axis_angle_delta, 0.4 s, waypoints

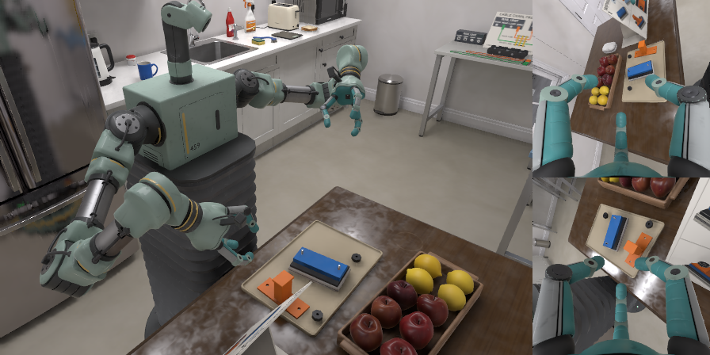R 473 -230 234, 23 65 -72, -5 -74 -68, 48, tips 0 -36 146, 26 15 146, -26 15 146. L 428 229 328, 42 -76 -49, -90 -43 -10, 76, tips 0 47 147, 39 -23 146, -40 -23 146. Base. Camera 910 -665 798, -55 63 -55, 76 65 -1

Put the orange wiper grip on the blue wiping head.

right position: 4.8 -3.6 -7.3; rotation: -0.26 0.53 -0.81 18.1; gripper: 5.0; thumb: 0.0 0.3 0.0; index: 0.2 0.1 0.0; middle: -0.2 0.1 0.0
left position: 2.8 -15.7 -8.8; rotation: 0.70 0.26 -0.66 15.5; gripper: 7.8; thumb: 0.0 0.0 0.0; index: 0.1 0.0 0.0; middle: -0.1 -0.1 0.0
base: 0.0 0.0 0.0
